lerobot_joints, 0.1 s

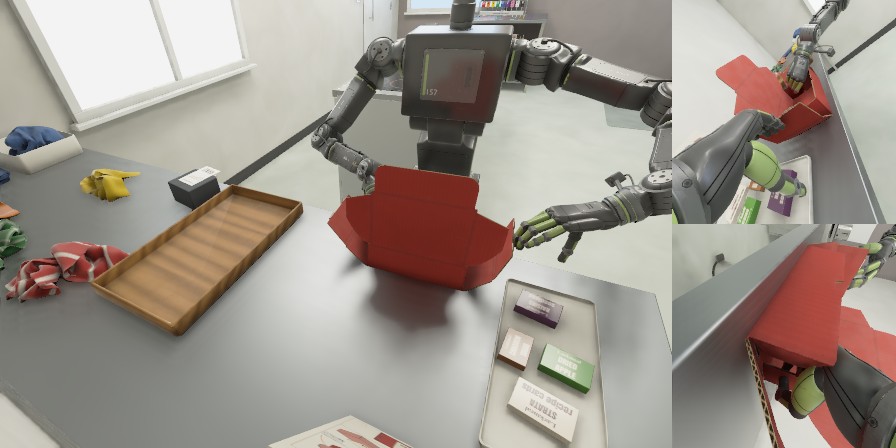R joints 32 31 -56 102 6 -35 -33, 561 -63 894, 87 -15 -48, 16 99 -2, 0, tips 16 36 106, 19 50 108, 6 45 61, -10 43 56, -22 41 51. L joints 71 64 -85 78 144 -55 -93, 513 286 958, 20 -31 -93, -19 92 -35, 91, tips 15 6 124, 21 -99 126, 4 -100 125, -12 -101 122, -28 -99 105. Torso joints 468. Base. Camera 1168 131 1450, -71 -36 -60, -41 91 -6
{"right_j1.pos": 31.5, "right_j2.pos": 30.6, "right_j3.pos": -55.5, "right_j4.pos": 101.8, "right_j5.pos": 6.3, "right_j6.pos": -35.5, "right_j7.pos": -32.9, "right_grip.pos": 0, "right_thumb_x.pos": 16.3, "right_thumb_y.pos": 35.9, "right_thumb_z.pos": 106.4, "right_index_x.pos": 19.3, "right_index_y.pos": 49.6, "right_index_z.pos": 108.0, "right_middle_x.pos": 6.3, "right_middle_y.pos": 45.5, "right_middle_z.pos": 61.5, "right_ring_x.pos": -9.9, "right_ring_y.pos": 42.9, "right_ring_z.pos": 56.2, "right_little_x.pos": -21.6, "right_little_y.pos": 41.4, "right_little_z.pos": 50.9, "left_j1.pos": 70.7, "left_j2.pos": 64.1, "left_j3.pos": -84.6, "left_j4.pos": 78.0, "left_j5.pos": 144.1, "left_j6.pos": -55.1, "left_j7.pos": -92.6, "left_grip.pos": 95, "left_thumb_x.pos": 15.2, "left_thumb_y.pos": 6.4, "left_thumb_z.pos": 124.1, "left_index_x.pos": 21.0, "left_index_y.pos": -99.4, "left_index_z.pos": 125.6, "left_middle_x.pos": 3.8, "left_middle_y.pos": -100.3, "left_middle_z.pos": 124.9, "left_ring_x.pos": -12.3, "left_ring_y.pos": -100.7, "left_ring_z.pos": 121.6, "left_little_x.pos": -27.5, "left_little_y.pos": -98.6, "left_little_z.pos": 105.4, "t1.pos": 467.8, "forward.pos": 0.0, "left.pos": 0.0, "turn_left.pos": 0.0}

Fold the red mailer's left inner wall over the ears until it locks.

{"right_j1.pos": 30.3, "right_j2.pos": 29.9, "right_j3.pos": -55.3, "right_j4.pos": 100.4, "right_j5.pos": 4.4, "right_j6.pos": -34.7, "right_j7.pos": -32.5, "right_grip.pos": 0, "right_thumb_x.pos": 20.3, "right_thumb_y.pos": 55.8, "right_thumb_z.pos": 93.3, "right_index_x.pos": 24.4, "right_index_y.pos": 31.6, "right_index_z.pos": 92.8, "right_middle_x.pos": 6.5, "right_middle_y.pos": 44.8, "right_middle_z.pos": 63.0, "right_ring_x.pos": -10.1, "right_ring_y.pos": 42.4, "right_ring_z.pos": 55.8, "right_little_x.pos": -21.1, "right_little_y.pos": 41.2, "right_little_z.pos": 51.5, "left_j1.pos": 71.9, "left_j2.pos": 63.1, "left_j3.pos": -84.7, "left_j4.pos": 82.4, "left_j5.pos": 141.3, "left_j6.pos": -51.5, "left_j7.pos": -87.4, "left_grip.pos": 78, "left_thumb_x.pos": 15.2, "left_thumb_y.pos": -11.3, "left_thumb_z.pos": 126.2, "left_index_x.pos": 21.0, "left_index_y.pos": -92.1, "left_index_z.pos": 127.1, "left_middle_x.pos": 3.9, "left_middle_y.pos": -95.9, "left_middle_z.pos": 125.9, "left_ring_x.pos": -12.3, "left_ring_y.pos": -97.3, "left_ring_z.pos": 121.6, "left_little_x.pos": -27.6, "left_little_y.pos": -98.1, "left_little_z.pos": 106.1, "t1.pos": 467.4, "forward.pos": 0.0, "left.pos": 0.0, "turn_left.pos": 0.0}
